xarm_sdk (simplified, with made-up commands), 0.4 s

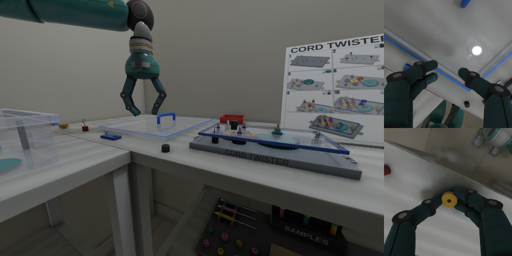R 385 -280 22, 1 0 -100, -45 89 -1, 17, tips 0 -17 145, 12 17 147, -12 17 146. L 458 350 71, -1 0 -100, 56 -83 0, 33, tips 0 26 145, 12 -25 147, -12 -24 146. Base. Head 28 12. Camera 169 44 102, 86 46 -21, 47 -88 0
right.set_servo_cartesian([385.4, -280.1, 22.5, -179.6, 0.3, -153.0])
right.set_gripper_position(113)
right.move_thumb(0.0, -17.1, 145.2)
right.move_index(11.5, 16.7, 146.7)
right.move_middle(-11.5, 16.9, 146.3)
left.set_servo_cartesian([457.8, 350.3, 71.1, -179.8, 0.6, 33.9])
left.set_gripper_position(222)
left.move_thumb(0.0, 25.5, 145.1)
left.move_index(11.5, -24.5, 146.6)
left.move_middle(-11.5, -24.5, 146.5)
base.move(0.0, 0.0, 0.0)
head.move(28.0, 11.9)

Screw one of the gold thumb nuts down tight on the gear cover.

right.set_servo_cartesian([391.3, -228.2, 71.4, -179.6, -0.1, -135.8])
right.set_gripper_position(10)
right.move_thumb(0.0, -11.2, 143.3)
right.move_index(11.5, 11.0, 145.0)
right.move_middle(-11.5, 12.5, 145.2)
left.set_servo_cartesian([457.5, 350.2, 71.2, -179.8, 0.6, 33.9])
left.move_thumb(0.0, 25.6, 145.0)
left.move_index(11.5, -24.6, 146.5)
left.move_middle(-11.5, -24.6, 146.4)
base.move(0.1, -0.2, 0.0)
